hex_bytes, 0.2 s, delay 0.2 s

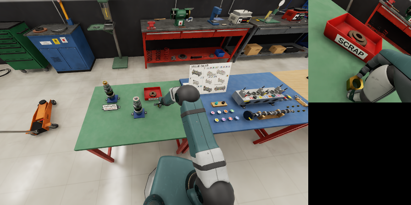R 54 825 615, -13 99 0, -2 0 100, 16, tips 15 25 125, 15 69 126, 6 44 74. Base. Camera 842, 0 79 62, 100 0 0

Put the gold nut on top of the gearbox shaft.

80C8027B1800800800FDC8058517E780C7BB7ED8008007F3800800800
